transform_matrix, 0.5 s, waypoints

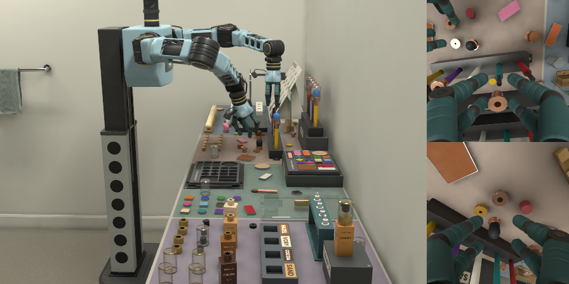R 442 -90 905, 24 23 -94, -70 71 0, 37, tips 18 -26 131, 19 27 131, -19 27 131, -19 -27 131. L 546 15 1007, 0 -1 -100, 13 99 -1, 24, tips 19 20 131, 19 -20 131, -19 -20 131, -19 21 131. Base. Camera 450 -2092 1424, -7 96 -27, 100 7 -2
right matrix: -0.669 -0.705 0.236 0.442 -0.665 0.709 0.232 -0.090 -0.331 -0.002 -0.944 0.905; gripper: 0.037; thumb: 0.018 -0.026 0.131; index: 0.019 0.027 0.131; middle: -0.019 0.027 0.131; ring: -0.019 -0.027 0.131
left matrix: -0.991 0.133 -0.002 0.546 0.133 0.991 -0.011 0.015 0.001 -0.011 -1.000 1.007; gripper: 0.024; thumb: 0.019 0.020 0.131; index: 0.019 -0.020 0.131; middle: -0.019 -0.020 0.131; ring: -0.019 0.021 0.131
base: 0.000 0.000 0.000

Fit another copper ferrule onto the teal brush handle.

right matrix: -0.668 -0.705 0.238 0.439 -0.661 0.710 0.243 -0.088 -0.340 0.005 -0.940 0.899
left matrix: -0.992 0.123 -0.003 0.546 0.123 0.992 -0.002 0.015 0.003 -0.003 -1.000 1.007; middle: -0.019 -0.019 0.131; ring: -0.019 0.019 0.131
